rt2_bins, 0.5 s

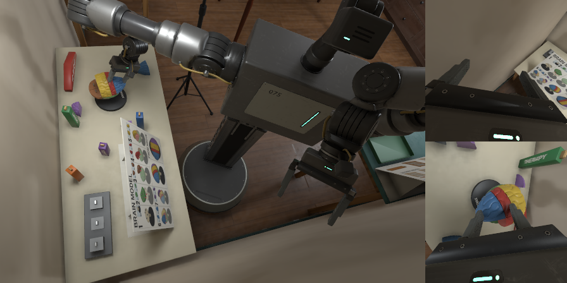R -11 -637 972, 29 -35 -89, 59 -67 45, 58. L 413 59 1430, 71 0 -71, -31 -90 -32, 110. Base. Camera 588 -237 1955, -43 8 -90, -27 94 21

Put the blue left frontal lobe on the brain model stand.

0 126 133 151 128 128 128 121 128 128 128 128 128 128 0 128 128 128
